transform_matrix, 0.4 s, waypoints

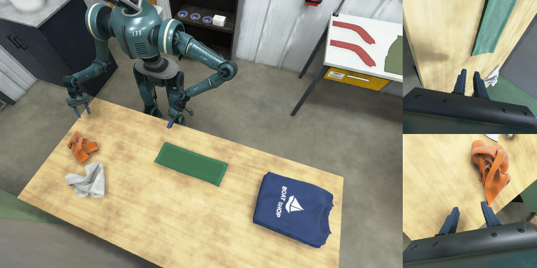R 458 -269 918, 42 14 -90, 87 -33 36, 50. L 339 260 884, 70 -24 -67, 69 2 72, 17. Base. Camera 835 686 1936, -43 -19 -88, -35 93 -3
right matrix: 0.244 0.874 0.420 0.458 0.933 -0.330 0.144 -0.269 0.264 0.357 -0.896 0.918; gripper: 0.050
left matrix: 0.159 0.694 0.702 0.339 0.972 0.016 -0.236 0.260 -0.175 0.720 -0.672 0.884; gripper: 0.017
base: 0.000 0.000 0.000

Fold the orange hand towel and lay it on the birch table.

right matrix: 0.502 0.817 0.285 0.511 0.829 -0.548 0.110 -0.297 0.246 0.181 -0.952 0.907; gripper: 0.058
